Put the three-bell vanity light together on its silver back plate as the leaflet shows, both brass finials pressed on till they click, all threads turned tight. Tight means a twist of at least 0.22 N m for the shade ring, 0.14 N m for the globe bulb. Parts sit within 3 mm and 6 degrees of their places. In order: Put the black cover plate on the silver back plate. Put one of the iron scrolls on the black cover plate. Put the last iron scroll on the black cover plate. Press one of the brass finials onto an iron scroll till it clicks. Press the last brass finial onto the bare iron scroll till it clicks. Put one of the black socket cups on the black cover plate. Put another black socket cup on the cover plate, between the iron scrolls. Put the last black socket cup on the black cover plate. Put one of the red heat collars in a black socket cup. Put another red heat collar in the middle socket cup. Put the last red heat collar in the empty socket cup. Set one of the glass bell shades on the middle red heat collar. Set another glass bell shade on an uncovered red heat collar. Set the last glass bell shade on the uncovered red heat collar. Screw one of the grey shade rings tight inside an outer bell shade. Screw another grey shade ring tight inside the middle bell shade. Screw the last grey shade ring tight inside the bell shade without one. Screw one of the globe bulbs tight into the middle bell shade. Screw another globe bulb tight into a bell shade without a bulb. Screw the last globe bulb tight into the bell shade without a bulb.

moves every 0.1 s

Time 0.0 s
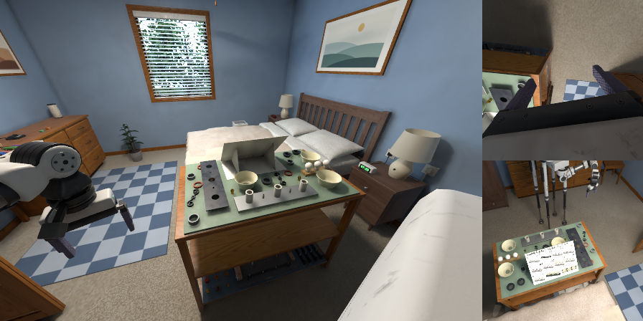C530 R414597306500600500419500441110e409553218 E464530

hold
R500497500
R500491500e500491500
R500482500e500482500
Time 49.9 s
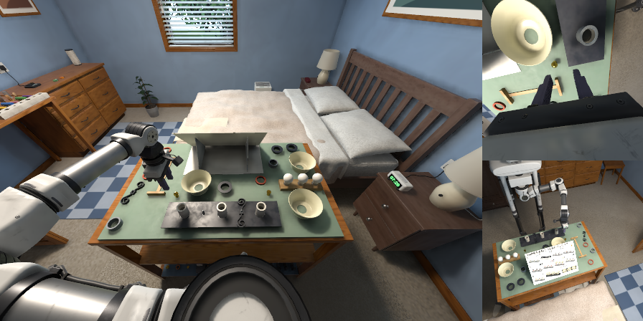C545 R429628339500600500503500400040e413561252 E500545

R438502515500461501500
R438505515500462501500
R439508515500463501500
R440513515500464500500
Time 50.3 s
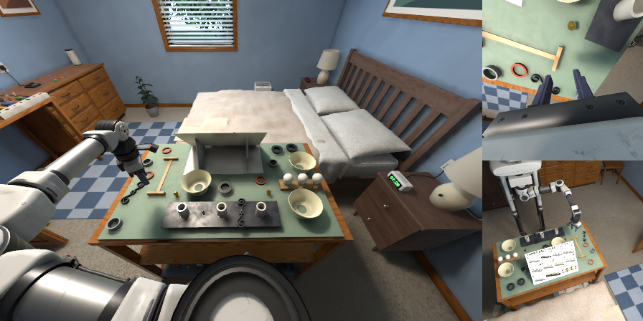C545 R400630345500600499560499420040e413563257 E500545

R442520515501466500500
R445528514501469501500
R454537511500472501500
R466544509500476501500
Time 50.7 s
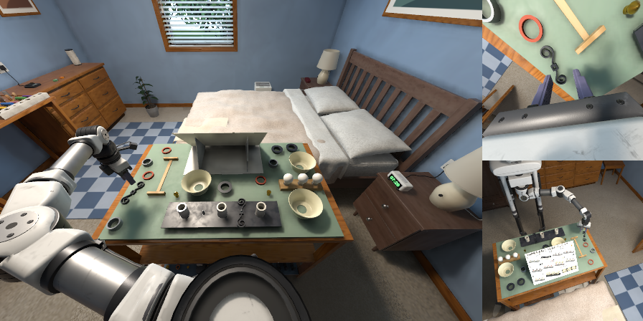C545 R378640350501600500589499455040e415572269 E500545

R480541506500483501500
R491531503500490501500
R498517502500495501500
hold
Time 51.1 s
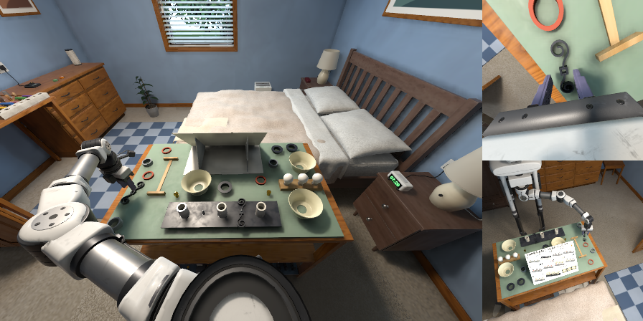C545 R372653351501600500596499472040e417580275 E500545

hold
hold
R501505498
R501511496501501500500
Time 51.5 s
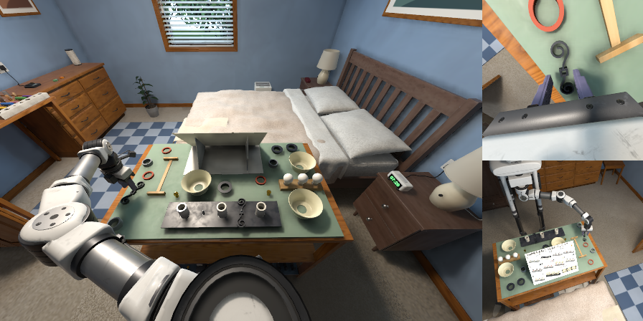C545 R372654351500600500596500472040e417580275 E500545

R501517496
R500517498500501500500
R500514500
R500509501
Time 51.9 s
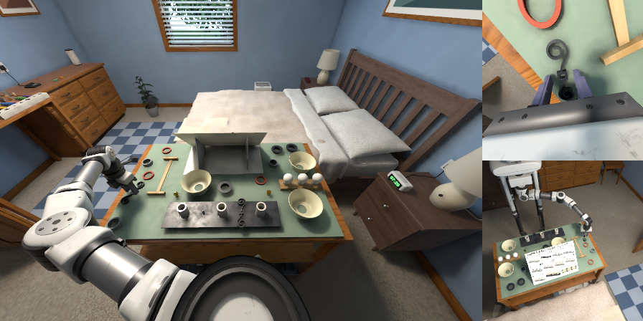C545 R373660350500600500596500471040e416583274 E500545

R500504500
hold
hold
hold
R500500500500500500460
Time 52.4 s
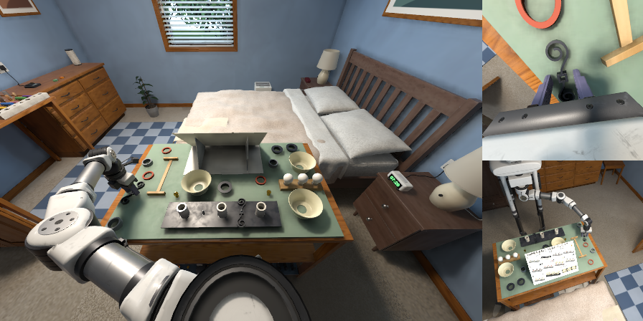C545 R372661350500600500596500471040e416584274 E500545

hold
hold
hold
hold
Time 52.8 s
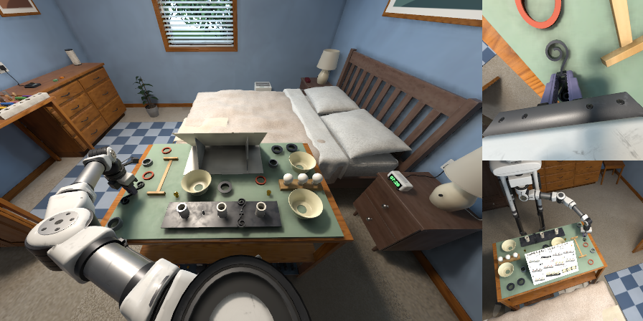C545 R372661350500600500596500471017e416584274 E500545

hold
R501497500
R503481500500499500500
R506462498500498500500
R518450494500497500500
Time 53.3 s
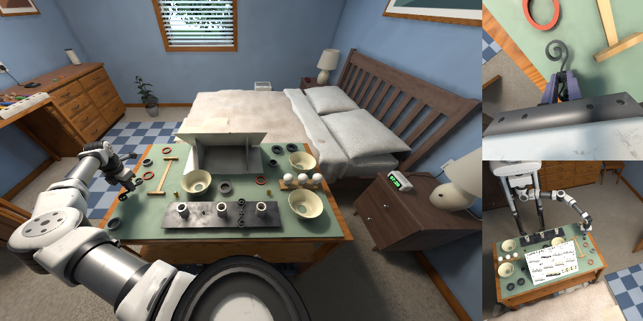C545 R374651350500600500596500473017e416579272 E500545

R532449489500496500500
R546458486500495500500
R555469482500494499500
R561480480499494499500e497480468
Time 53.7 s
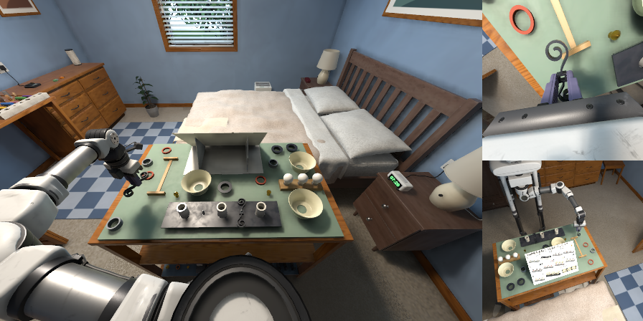C545 R394636344499600501598501480017e413566258 E500545

R563487479499494499500
R564493480499493499500
R565497480500493499500
R565499480500494499500
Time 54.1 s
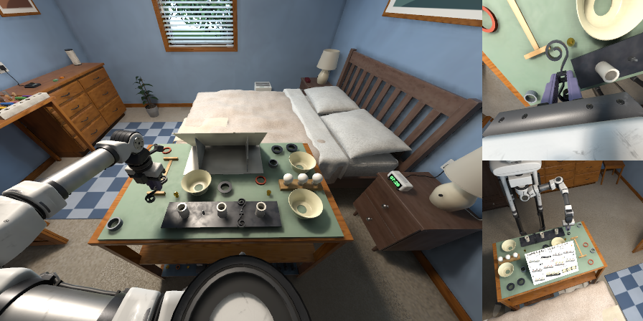C545 R420633336499600501599501489017e413559249 E500545

R565501479500494499500
R565505479500494499500
R565508480500494499500
R563514481499494499500
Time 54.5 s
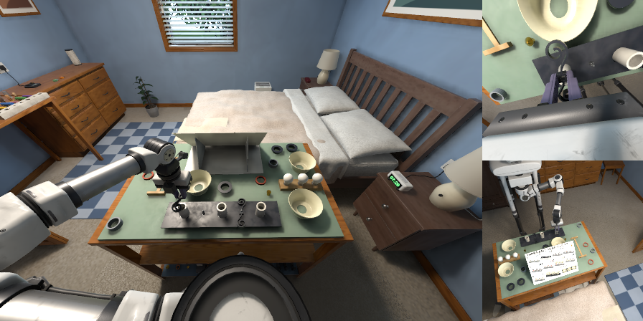C545 R445635328499600501600501497017e414555246 E500545

R558520482499495499500
R543525487500497499500e498510514
R526525492500498500500e497514512
R511517497e498510508
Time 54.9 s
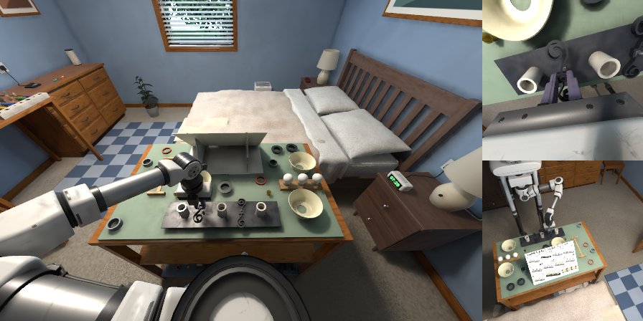C545 R461645323499600500600501501017e414558252 E500545

hold
R500500500
hold
hold
R500501499
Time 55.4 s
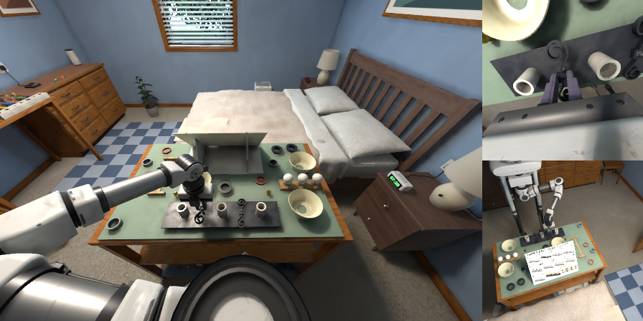C545 R461646323499600500600501501017e414558253 E500545

R501503498
R501504498
R500505499
R500505500
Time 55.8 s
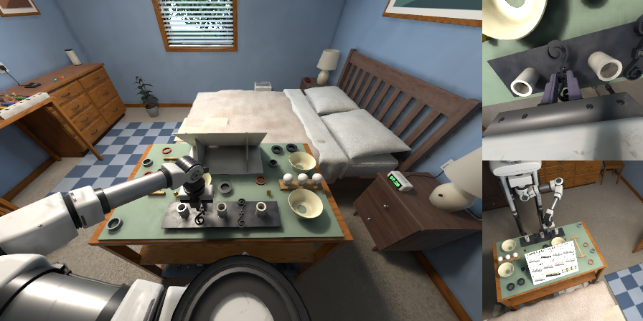C545 R461647323499600500600501501017e413559253 E500545

R500506500
R500505500
R500505500
R500505500
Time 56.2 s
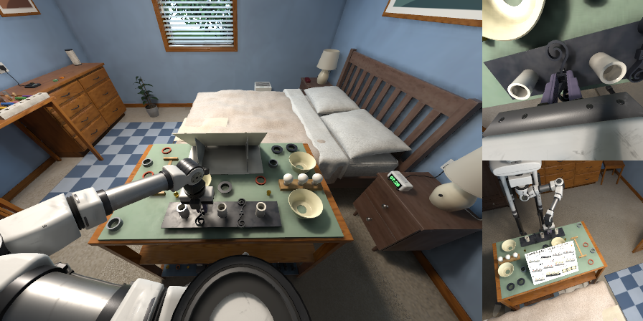C545 R461649323499600500600501501017e413560254 E500545

R500505500
R500505500
R500505500
R500506500
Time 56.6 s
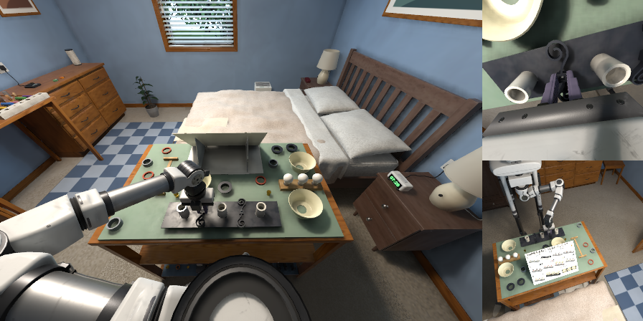C545 R461652323499600500600501501017e413562254 E500545

R500505500
R500500500
hold
hold
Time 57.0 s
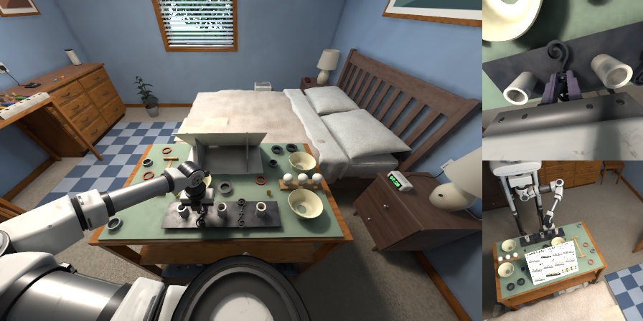C545 R461652323499600500600501501017e413562254 E500545

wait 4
R500499500
R500498500
hold
hold
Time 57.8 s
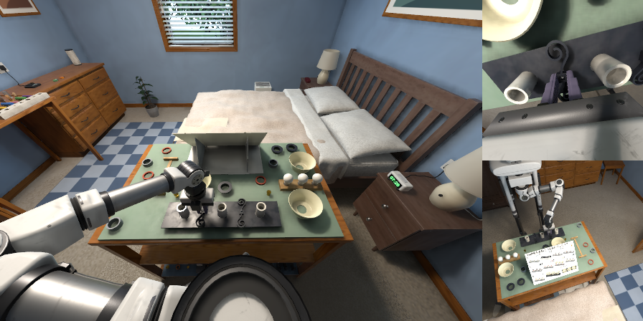C545 R461652323499600500600501501017e413562254 E500545

R500501500
R500504500
R500506500
R500500500
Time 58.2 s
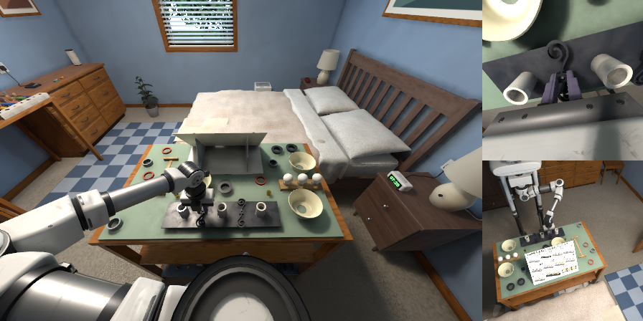C545 R461652323499600500600501501017e413562255 E500545

hold
hold
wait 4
R500499500
R500498500
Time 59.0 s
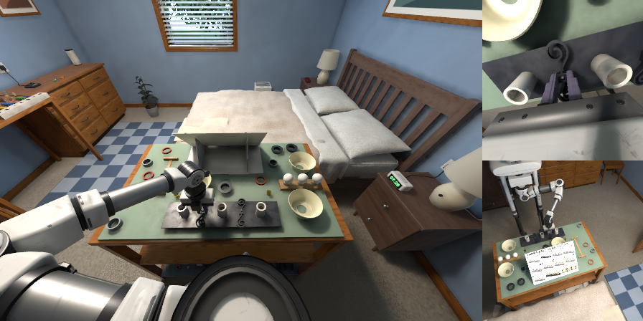C545 R461652323499600500600501501017e413562254 E500545

hold
hold
R500501500
R500504500
R501506500
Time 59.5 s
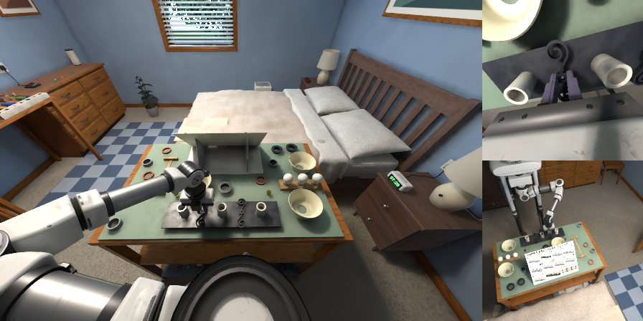C545 R461652323499600500600501501017e413562254 E500545

R500507500
R500500500
hold
hold
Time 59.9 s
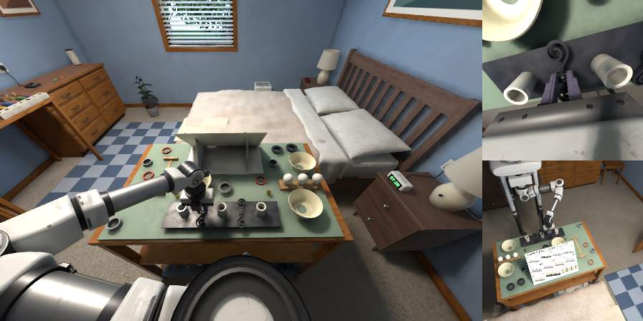C545 R461652323499600500600501501017e413562254 E500545

hold
hold
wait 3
R501499500
R501498500
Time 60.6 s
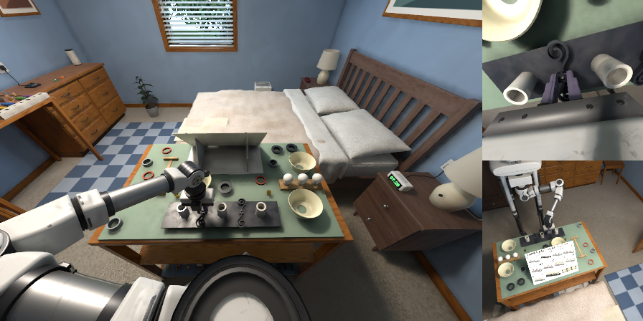C545 R461652323499600500600501501017e413562254 E500545

hold
R500501500
R500504500
R500506500
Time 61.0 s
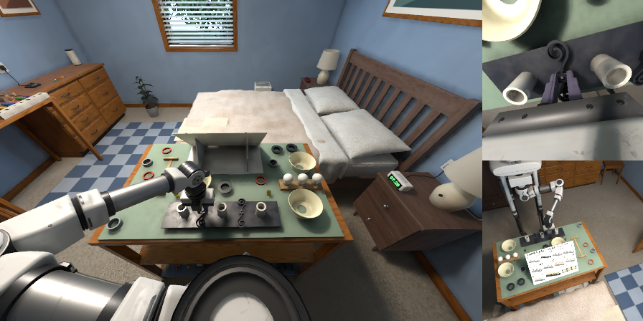C545 R462652323499600500600501501017e413562254 E500545

R500507500
R500500500
hold
hold
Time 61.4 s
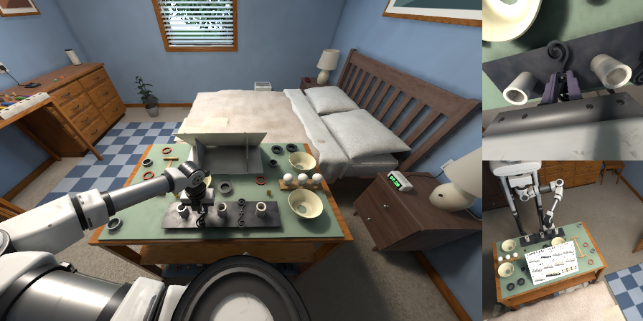C545 R462652323499600500600501501017e413562254 E500545

R500500500
hold
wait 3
R500499500
R500498500
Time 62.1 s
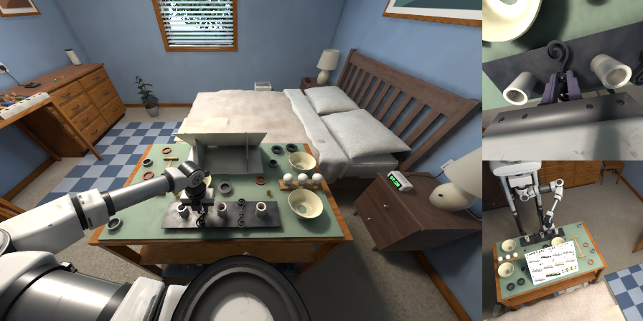C545 R462652323499600500600501501017e413562254 E500545

hold
R500501500
R500504500
R500506500
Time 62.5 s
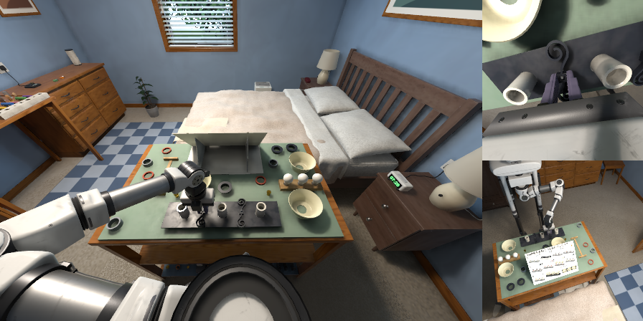C545 R462652323499600500600501501017e413562255 E500545

R500507500
R500500500
hold
hold
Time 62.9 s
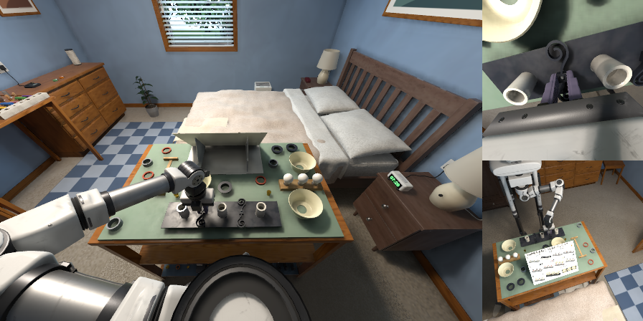C545 R462652323499600500600501501017e413561254 E500545

R500500500
hold
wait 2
R500499500
R500498500
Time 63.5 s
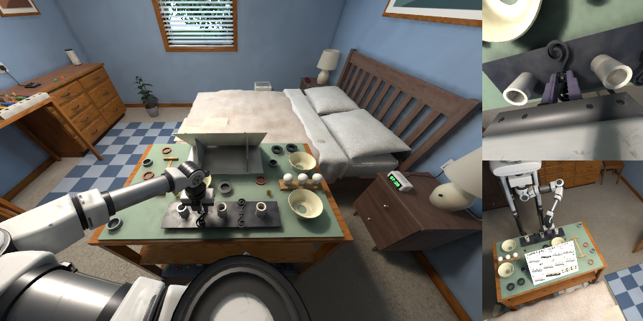C545 R462652323499600500600501501017e413562255 E500545

R500498500
hold
R500501500
R500503500
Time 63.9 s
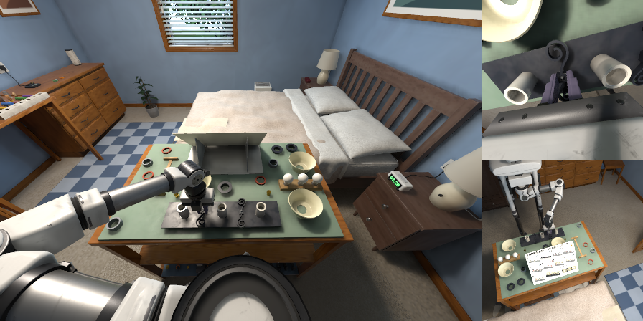C545 R462652323499600500600501501017e413561255 E500545

R500505500
R500506500
R500506500
R500505500
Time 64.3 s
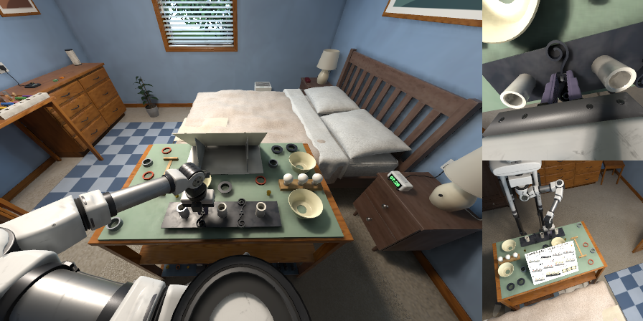C545 R462654323500600500600500501017e413563255 E500545

R500504500
hold
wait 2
R500500500500500500523
hold
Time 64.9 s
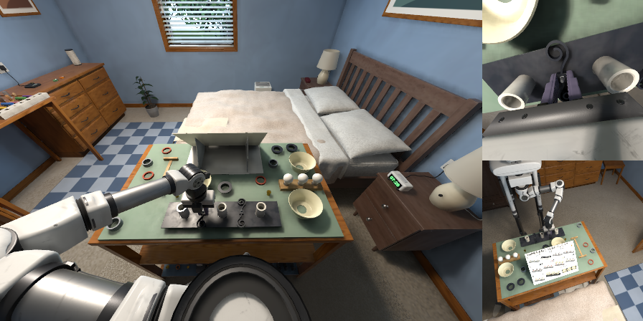C545 R462655323500600500600500501017e413563255 E500545

hold
hold
hold
hold
hold
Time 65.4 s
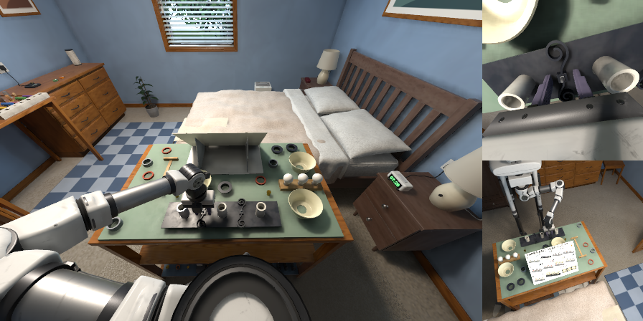C545 R462655323500600500600500501040e413563255 E500545

R500490501500501500500
R499473501500503500500
R491459506500508500500
R481454513500515500500
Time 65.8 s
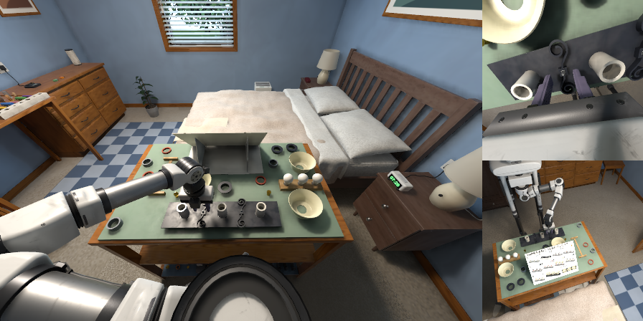C545 R461648323499600500600501498040e414558253 E500545

R468461523500520500500
R458474530500523500500
R452489534500524499500
R450500535500524499500
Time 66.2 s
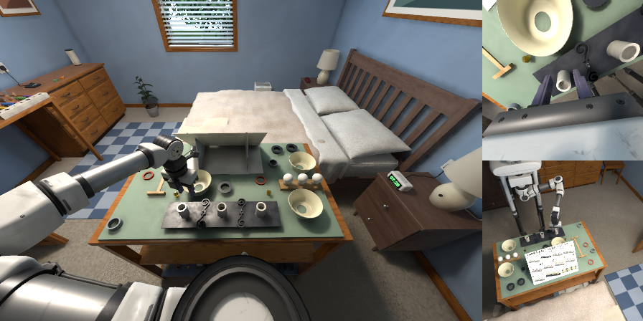C545 R445634334500600500594500466040e414556252 E500545

R452512534500523500500
R457524530500521501500
R469531522500516501500
R482532512500511501500
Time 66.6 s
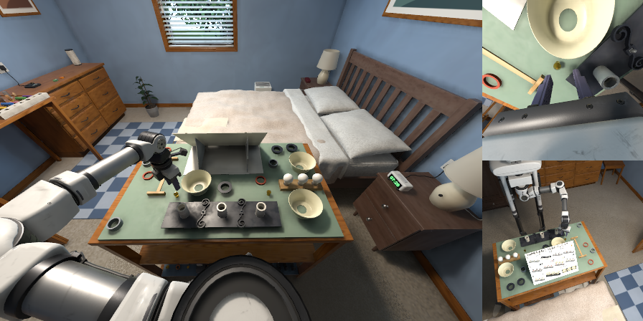C545 R428642346501600499581499441040e414565260 E500545

R493524505501506501500
R498512501
hold
hold
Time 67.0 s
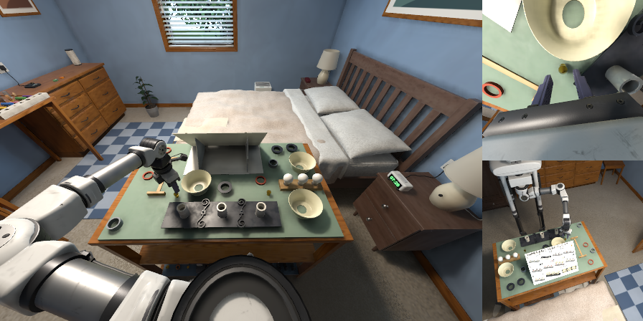C545 R426648347500600500578500437040e413568261 E500545

R500501500
R499507499
R498513497
R498518497
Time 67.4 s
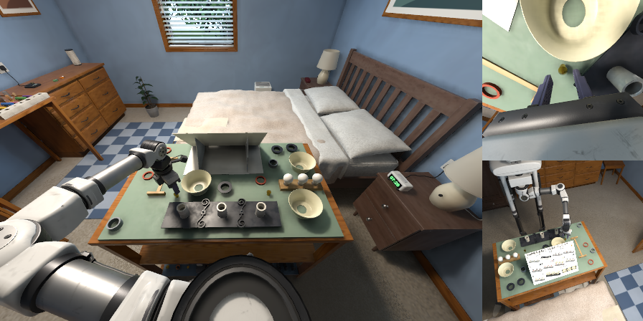C545 R425651347500600500578500437040e413569261 E500545

R499519499
R500520501
R500518500
R500513500
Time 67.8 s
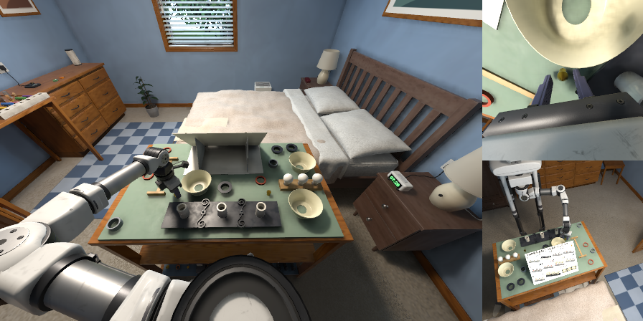C545 R425658347500600500578500437040e413573262 E500545

R500508500
R500504500
hold
hold
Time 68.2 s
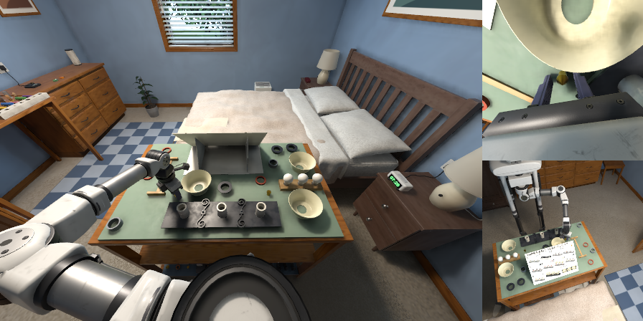C545 R425661347500600500578500437040e413575262 E500545

hold
R500500500500500500460
hold
hold
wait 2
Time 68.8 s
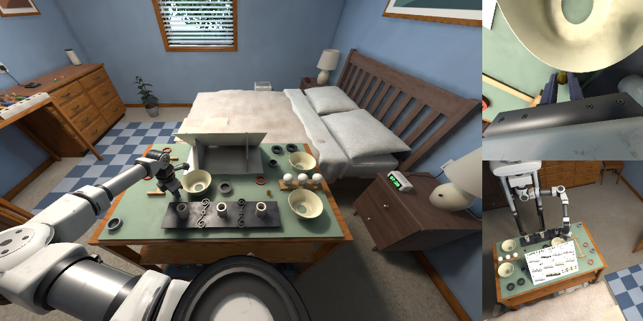C545 R425661347500600500578500437019e413575262 E500545

hold
R500491500
R501475499
R506459496
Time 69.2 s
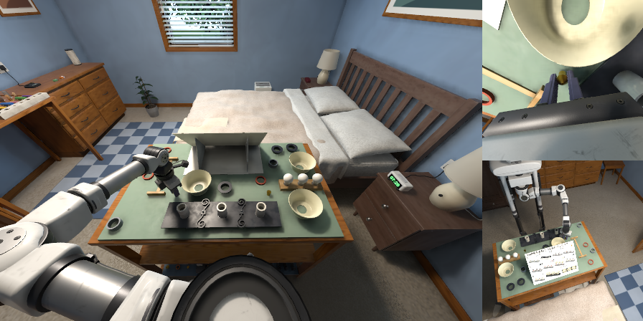C545 R425654346500600500578500437019e413572261 E500545

R514451491e500476487
R525454484e501475486
R536464476499500499500
R545478470
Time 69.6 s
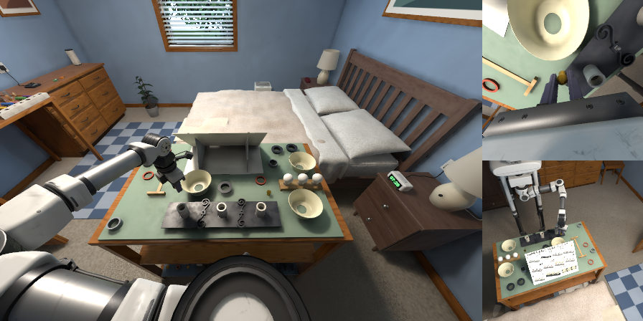C545 R437637339500600500578500437019e413562255 E500545

R549491467
R549502467
R548510468
R540518473
